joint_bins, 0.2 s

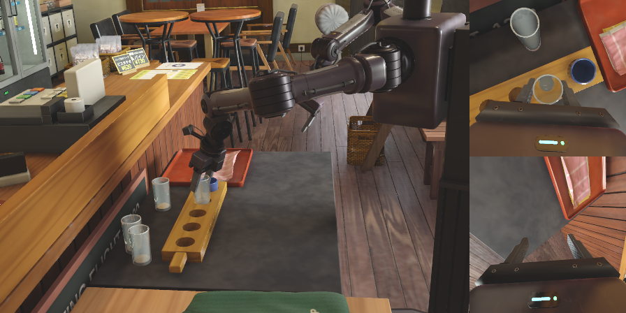R joints 107 42 -118 121 -61 -26 72, 497 -145 155, 50 1 -87, 87 3 50, 80. L joints 85 63 -101 95 -54 -14 117, 567 328 86, 38 -2 -93, -4 -100 0, 52. Torso joints 748. Base. Camera -366 1539 744, 52 -78 -35, -84 -54 -5

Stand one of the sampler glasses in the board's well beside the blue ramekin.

128 128 128 128 128 128 128 186 126 127 127 126 131 127 127 97 128 128 128 128
